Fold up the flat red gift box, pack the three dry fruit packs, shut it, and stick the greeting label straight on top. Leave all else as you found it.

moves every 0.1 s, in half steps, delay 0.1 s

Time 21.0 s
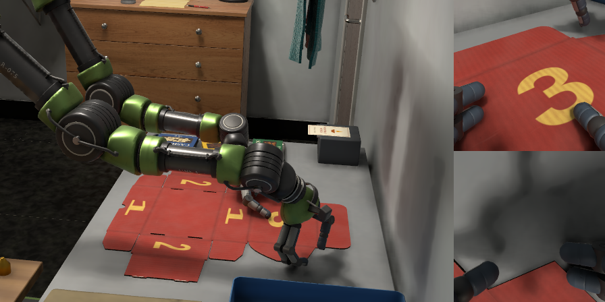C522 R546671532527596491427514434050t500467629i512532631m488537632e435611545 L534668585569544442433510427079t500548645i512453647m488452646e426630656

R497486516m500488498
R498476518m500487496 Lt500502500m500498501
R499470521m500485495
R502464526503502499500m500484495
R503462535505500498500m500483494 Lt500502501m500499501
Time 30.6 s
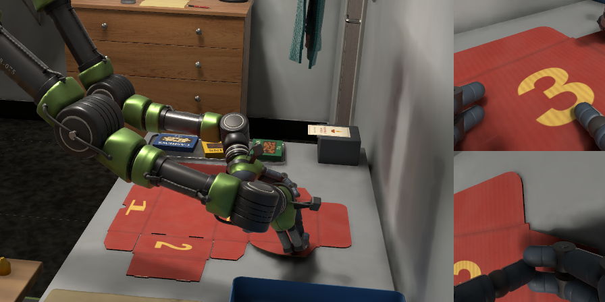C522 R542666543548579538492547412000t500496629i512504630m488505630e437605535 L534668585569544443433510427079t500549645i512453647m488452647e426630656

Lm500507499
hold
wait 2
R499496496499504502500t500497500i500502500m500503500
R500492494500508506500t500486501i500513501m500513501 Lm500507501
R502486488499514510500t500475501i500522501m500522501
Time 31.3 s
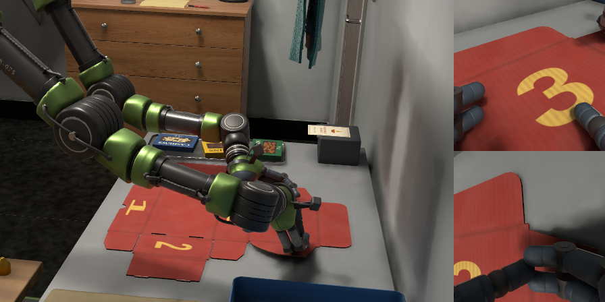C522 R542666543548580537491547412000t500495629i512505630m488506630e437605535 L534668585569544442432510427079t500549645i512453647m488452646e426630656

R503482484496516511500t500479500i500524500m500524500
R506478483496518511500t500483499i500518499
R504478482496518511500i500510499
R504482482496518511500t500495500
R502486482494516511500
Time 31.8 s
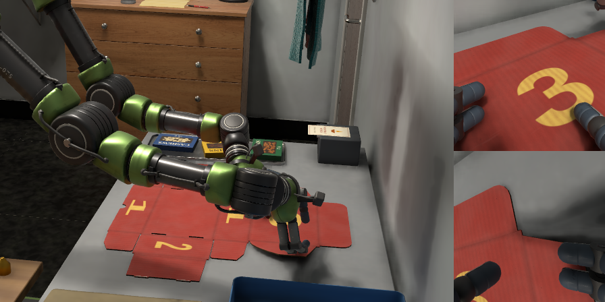C522 R543662539545584530476543413046t500468629i512531630m488531631e434609536 L534668585569544443433510427079t500549645i512453647m488452646e426630656

R502498482 Lt500503501
R500506481494504504500
R498514480494502500500
R498516480494502500500
R498518487494502500500
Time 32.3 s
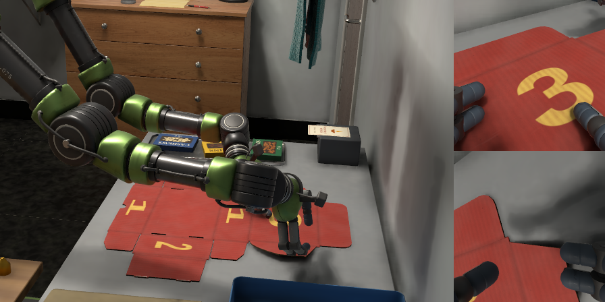C522 R543662535543587523469538413047t500467629i512532630m488532631e434609536 L534668585569544442432510427079t500549646i512453647m488452647e426630656

R500518489
R501520496
R500522500498500499500
R499522502
R499522502497500501500
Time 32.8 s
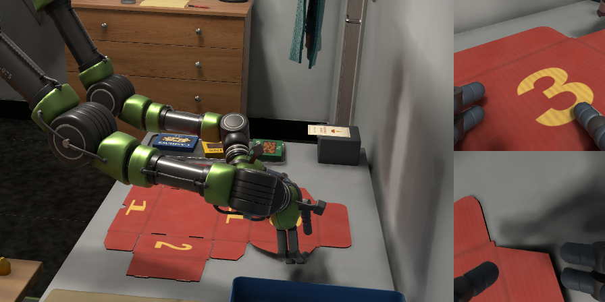C522 R543666534543588521469536412047t500467629i512532630m488532631e434609536 L534668585569544442432510427079t500549646i512453647m488452647e426630656

R502518501
R502516501
Lt500503500
hold
hold
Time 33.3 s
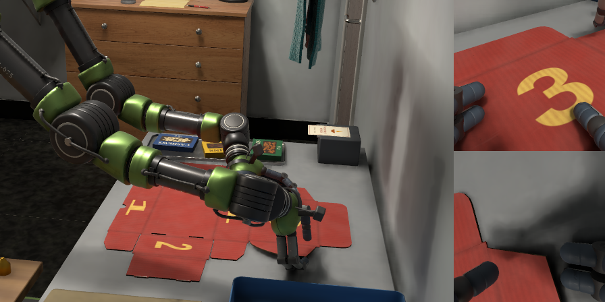C522 R543669534543588520469535412047t500467629i512532630m488532631e434608536 L534668585569544442432510427079t500549646i512453647m488452647e426630656

R501502498503506503500t500504500i500496500m500496500
R503502499508512507500t500505500i500495500m500495500
R507502498512522513500t500505500m500495500
R509500499517526517500t500505500i500495500m500495500
R509500505517526519500t500505500i500495500m500495500
R508502513514520513500t500505500i500495500m500495500
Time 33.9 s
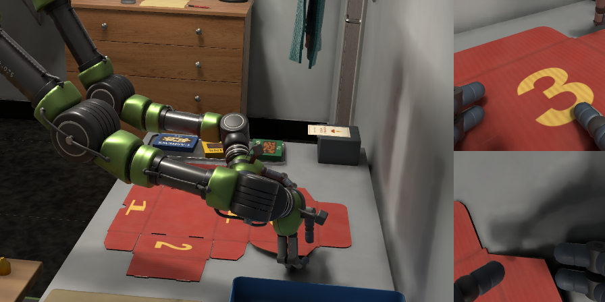C522 R544669534540589521460537417038t500472629i512527630m488527631e435607536 L534668585569544442433510427079t500549645i512453647m488452647e426630656

R507500524t500505500i500495500m500495500
R504498531503500499500t500505500i500495500m500495500
R499492534500486489500t500505500i500495500m500501500
R496488530500474483500t500505500i500495500m500501500
R490488522499466478500t500505500i500498500
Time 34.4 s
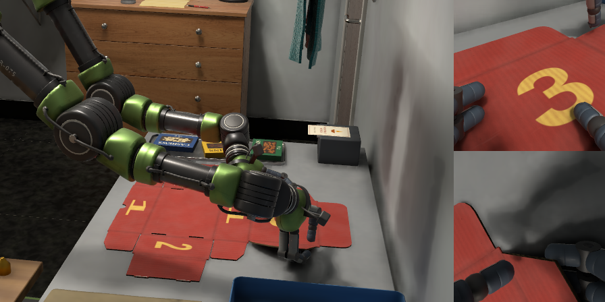C522 R545669539537590524451541423023t500480629i512520630m488521631e436608538 L534668585569544442433510427079t500549645i512453647m488452647e426630656

R490488516498464476500t500505500i500501500
R490492511497464473500t500505500
R488494509497464473500t500505500i500500499
R491496507497472480500t500505500
R492498504496480486500t500505500i500498499
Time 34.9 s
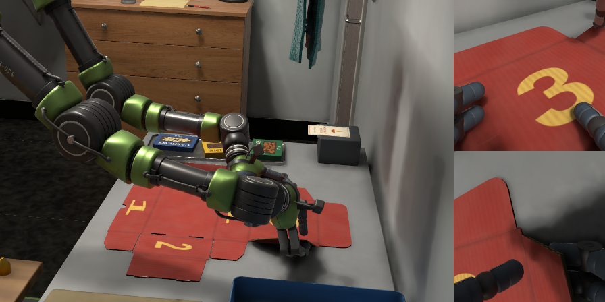C522 R543667542545583533480546413018t500488629i512522632m488523631e436607536 L534668585569544442433510427079t500549645i512453647m488452647e426630656

R497498503498490493500t500505500i500498499
Rt500501500i500498499m500499500
Rt500501498i500496498m500497499
Rt500505495i500492496m500494497
R500500500500500500500t500509493i500489495m500491496
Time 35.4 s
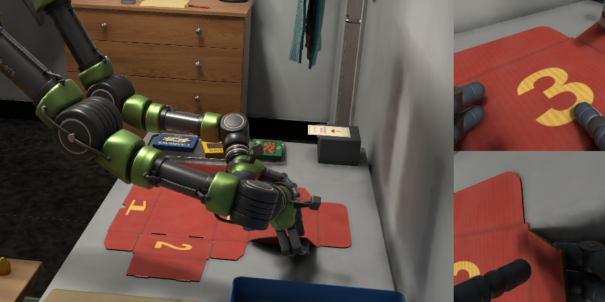C522 R542666543547580536491545411013t500492629i512523632m488522631e436606535 L534668585569544442433510427079t500549645i512453647m488452647e426630656

Rt500508494i500489495m500492496
Rt500506497i500490496m500493498 Lt500504500
Rt500504499i500492497m500494498
Ri500492497m500495499
Rt500504499i500492497
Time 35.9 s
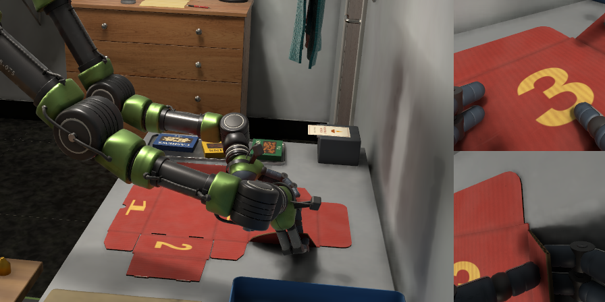C522 R542666543547580536491546411000t500500624i512516629m488515628e436606535 L534668585569544443433510427079t500549645i512453647m488453647e426630656

Rt500505498i500491497m500494498
L492524497
Rt500505497i500491496 L487506500
R499500497t500506497i500490495m500493497 L474488502t500503501
R493500489500502500500 L444474502503500499500
R486498480500504500500 L415464502m500503500
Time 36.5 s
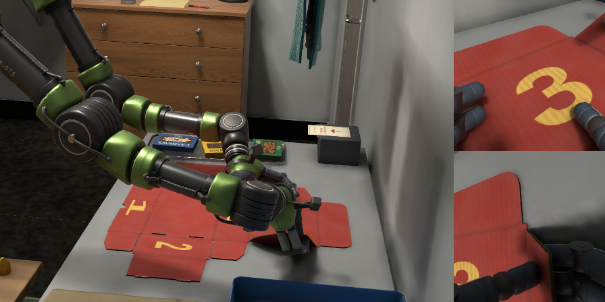C522 R543666543547580536491546411000t500501625i512516630m488514629e436606535 L533668585569545443433510427078t500549646i512453647m488455647e424631656

R476496471498506499500 L387468496498498495500t500499500m500497500
R474496465498508499500 L369482492496500494500t500497499m500495500
R473498461498508499500 L364496490494500494500m500495500
R474500459500510500500 L364500490494500494500
R476500460500510500500 L364502490494500494500
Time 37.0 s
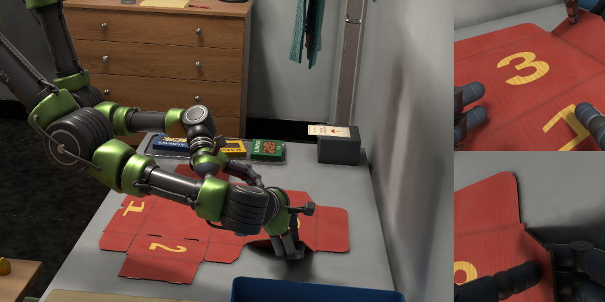C522 R539666536549580534487545412000t500500625i512516631m488514629e431612534 L510663584570542443434511426078t500549646i512453647m488454647e402640662

R476500460500510500500 L362502490494502494500
R476498460498508499500 L364502490494502492500
R477498462498508499500 L370502490494502492500
R482498468 L394510493494500494500
R486498478500504500500 L423520496494498494500
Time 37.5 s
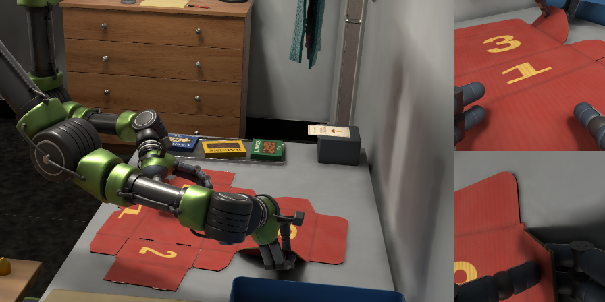C522 R534666527551580531481546413000t500500625i512516631m488514629e425616532 L481663581572537441434512426078t500549645i512453647m488453647e378642672

L451532500495496496500
L471538503495496496500
L484536503
R497498501498500499500 L490528505497498497500
Lm500499500
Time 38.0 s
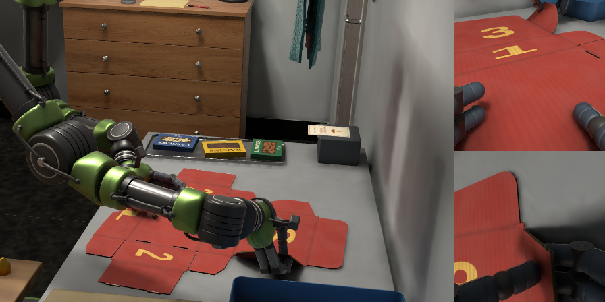C522 R533666524552580530479546414000t500500625i512516631m488514629e424617531 L470668581575531442436511424078t500548645i512453647m488453647e370641678

hold
L494522504
Lt500502501
Lm500500499
R499498502 Lt500503501
R497492503497498497500 Lt500504500
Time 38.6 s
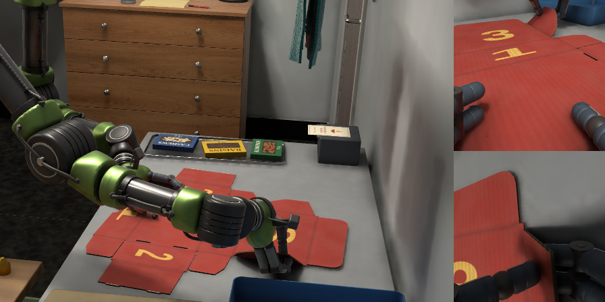C522 R533666524552580530479546414000t500500625i512516631m488514629e424617531 L469669581576528441437510423077t500547646i512453647m488452647e370641679

R495480509496496494500 Lm500501500
R493466514491494490500
R490456518488492487500 Lt500505500
R484448522485492482500 Lm500502500
R479440522484492480500
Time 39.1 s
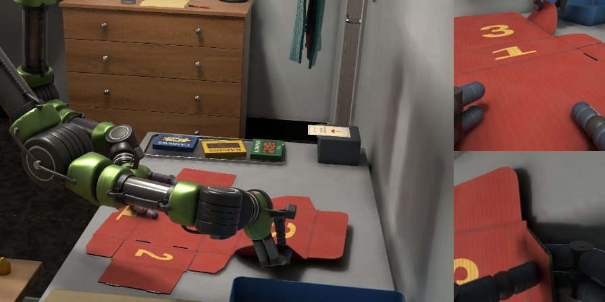C522 R532662525555579528483543411000t500501625i512516630m488514630e421620533 L469669581576528441437510423077t500547646i512453647m488452646e370641679

R468434525481492476500 Lt500506500
R458430523478494473500
R445426523477494475500 Lm500502501
R441428524478494478500t500506495i500492497 Lt500506499
R444438521481496483500 Lt500507499
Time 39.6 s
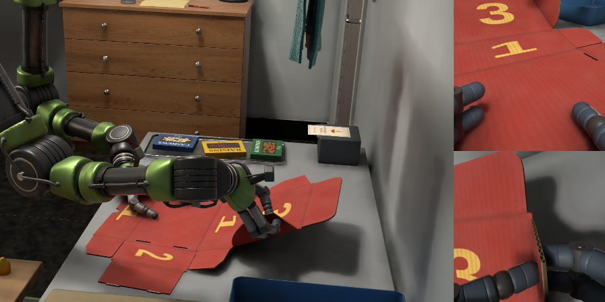C522 R525648529567571519494531405000t500500626i512515629m488515631e410629539 L469669581576528441437510423078t500547646i512453647m488452646e370641679

R454452518486496487500
R470472513490498492500
R487486508
hold
hold
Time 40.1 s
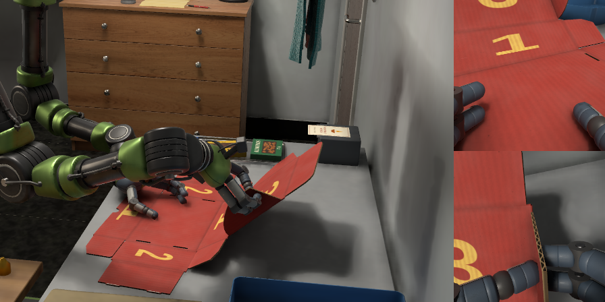C522 R517638532574566513498521402000t500500626i512515629m488515631e402633543 L469669581576528442437510423078t500548645i512453647m488453647e370641679

Lt500507500
Rt500507494i500493498m500491494 L495524502
hold
Re497490501 Le503490499
Re495484502 Le503482497
R499500504e495478502 Le505476498
Re494476504 Lm500500499e505474498
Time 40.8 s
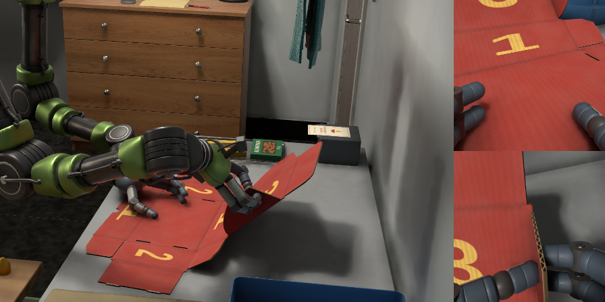C522 R517638532574566513499521402000t500501625i512515629m488515630e402632543 L469669581576528442437510423078t500548646i512453647m488453647e370640679

Ri500493499e492474504 Lm500500499e506470496
Re492470504 Lm500499500e506466496
Re492466504 Le508462494
Re492462504 Lt500508499m500500501e508460494
Re492458504 Le511456493
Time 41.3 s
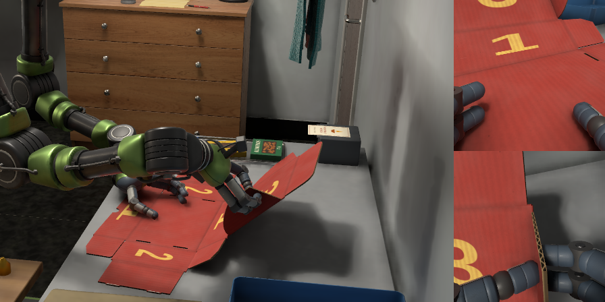C522 R517638532574566513499521402000t500501625i512515630m488515630e400626544 L469669581576528442437510423078t500548646i512453647m488453646e371633678

Re492456504 Le513454492
Re492454504 Le514452490
Re494452504 Lm500499500e517452489
Re495452502 Le517452487
Re497452503 Le518452485
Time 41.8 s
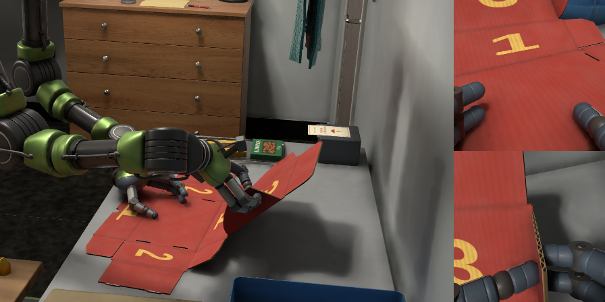C522 R517638532574566513499521402000t500501625i512515630m488515630e399617545 L470669581576528442437510423078t500548645i512453647m488453647e373623676

Re497452501 Le520452486
Rt500507494i500494499e497450501 Le520452484
Re500450500 Le523450483
Re500448500 Lm500499501e526450481
Re503448499 Lt500509500e526450480
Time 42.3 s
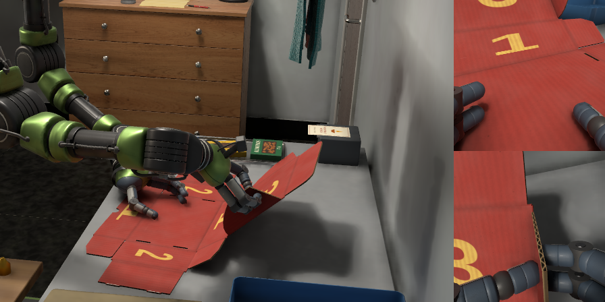C522 R517638532574566513499521402000t500501625i512516630m488515630e398606545 L470669581576528442437510423078t500548645i512453647m488452646e377612673

Re503448499 Le529450478
Re505448498 Le531450477
Re505446498 Le535450474
Re508446496 Le537448473
Re508444496 Le540446470
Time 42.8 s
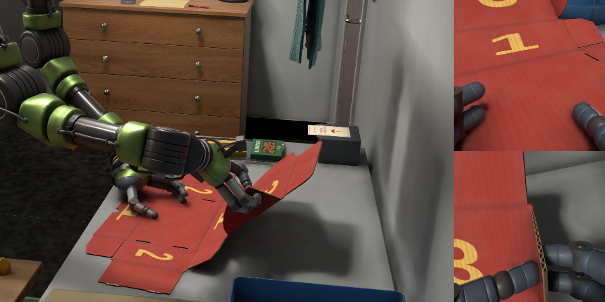C522 R517638532574566513499521402000t500501625i512516630m488515630e399594545 L469669581576528442437510423078t500548646i512453647m488453647e382601670

Ri500494499m500490493e510448495 Le540450470
Re510456497 Lt500510499e538456471
R499500502e508464496 Le535464474
Re508472496 Le529470476
L494522504m500499500e526476480
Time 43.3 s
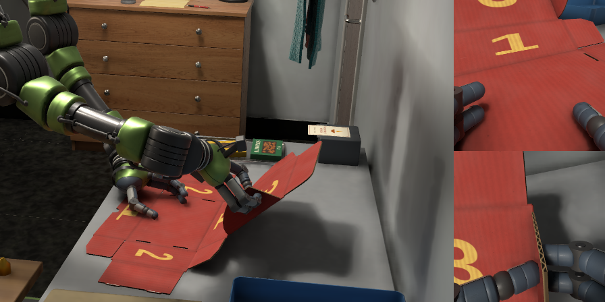C522 R517638532574566513499521402000t500501625i512516631m488515630e400584544 L469669581576528442437510423078t500548646i512453647m488452647e389591664

Lt500511499e523482483
hold
hold
hold
R482490509497498497500
R459478513494498492500
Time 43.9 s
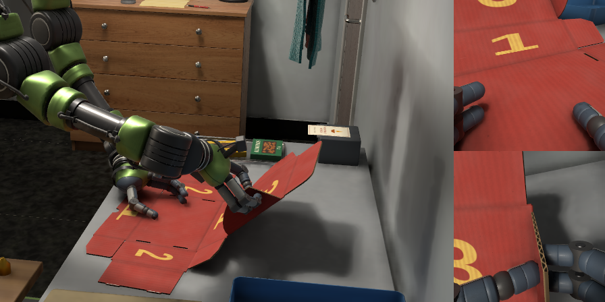C522 R517638532574566513499521402000t500501625i512516631m488515630e401580543 L469669581576528441437510423078t500548645i512453647m488452646e392588662

R429466520488496485500 Lt500512499
R404460526484494484500
R388464529483492483500
R379474530482492485500
R377490529481492487500
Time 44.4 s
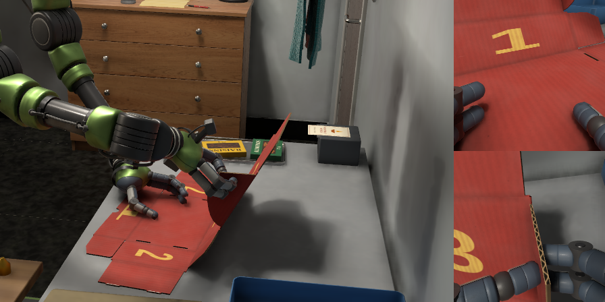C522 R502631535579560510503512401000t500501624i512516631m488516630e383587552 L469669581576528441437510423078t500548645i512453647m488452646e392588662

R377504529481490489500 Lm500499501
R379520530481490487500
R382534529480488485500 Lt500512499
R384550527481488481500t500505497m500488492
R392564524481490476500 Lt500513499
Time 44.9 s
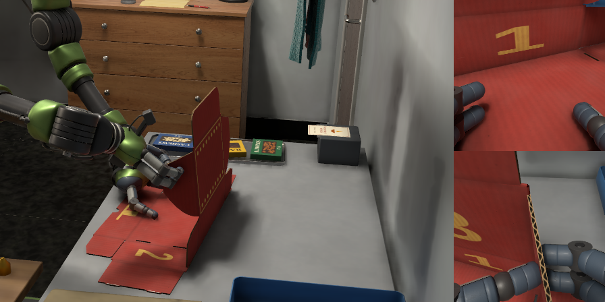C522 R476632541585552507511496401000t500502624i512515631m488516630e359588565 L469669581576528442437510423078t500548646i512453647m488453647e392588662

R401576523483492471500
R413584518484494467500
R429584515487496466500
R447578511488498466500
R463568508489500471500 Lm500498500
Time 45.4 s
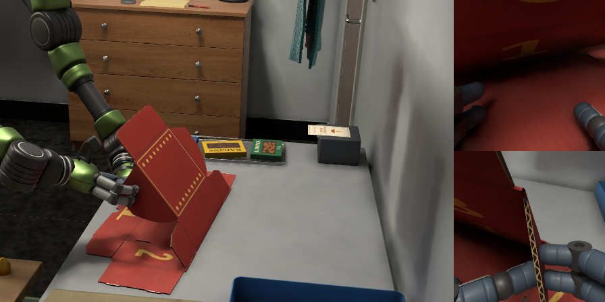C522 R457644545594535507514481403000t500501624i512515631m488517631e350586576 L470669581576528442437510423078t500549646i512453647m488453647e392588662

R475554504492500476500
R487534502496500486500
R494518498500500494500
Lm500497500
hold
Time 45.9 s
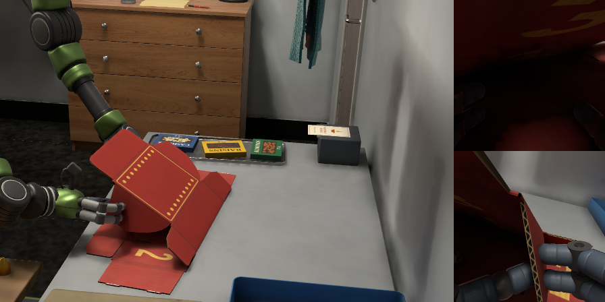C522 R450656546599515505510472404000t500500625i512515631m488517631e353587575 L470669581576528442437510423079t500549646i512453647m488453647e392588662

hold
hold
hold
hold
Lm500496500
hold
hold
hold
Lt500512498
hold
hold
Lm500496500
hold
hold
hold
Lm500496500
Lt500512499
Lm500495500
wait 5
Lt500513499
hold
R503496499502500505500
R508484496505500510500
R521460495507498522500
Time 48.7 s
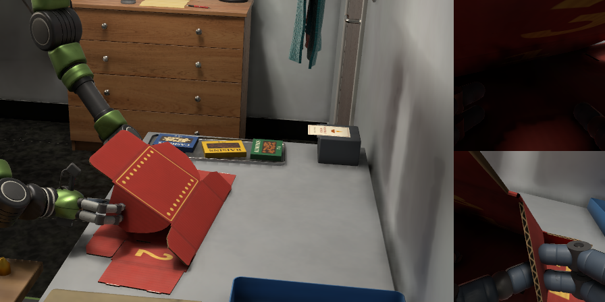C522 R450656546599516505510472404000t500500626i512515631m488517630e353587575 L470669581576528442437510423079t500549645i512453647m488453646e392588662

R537438492512496534500
R555420488515496537500 Lt500513499
R572414483517496538500
R586418477518494532500 Lm500495500
R598424473520492526500
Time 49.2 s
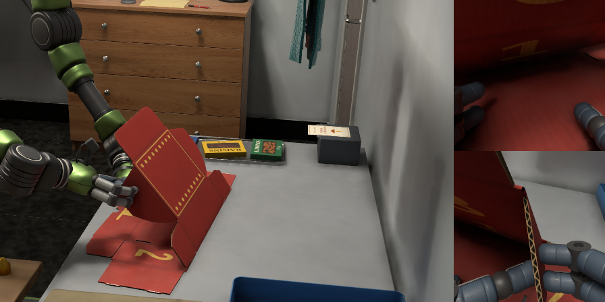C522 R458643545593535509516482403000t500500626i512515632m488516629e350586575 L469669581576528442437510423079t500549645i512453647m488453647e392588662

R608436470523490519500
R615448468526488516500
R620464466529486514500
R618478465533486514500t500508494i500496498m500490496
R602488468531488513500
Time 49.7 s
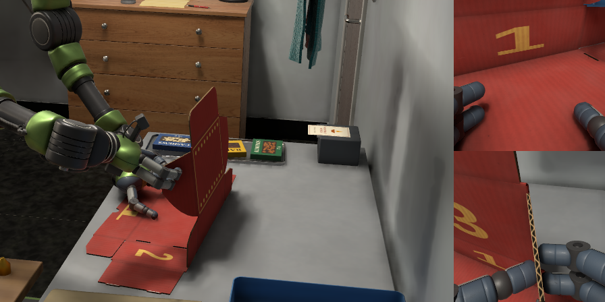C522 R480630539585547522525501403000t500499626i512514632m488515627e369589559 L469669581576528441437510423079t500549646i512453647m488452647e392588662

R581494475526490509500
R549498487515494505500
R523498495i500495497m500491497
hold
hold
